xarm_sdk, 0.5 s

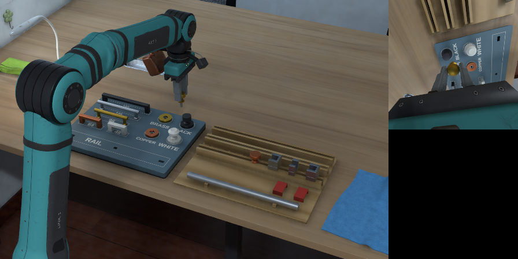R 753 -147 899, 0 -1 -100, -99 16 0, 28. Camera -801 -661 1935, 78 24 -58, 28 -96 -2
arm.set_servo_cartesian([752.7, -147.0, 899.1, 179.8, -0.5, -99.4])
arm.set_gripper_position(218)

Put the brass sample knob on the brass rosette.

arm.set_servo_cartesian([787.2, -80.2, 854.2, 180.1, -0.2, -99.4])
arm.set_gripper_position(5)
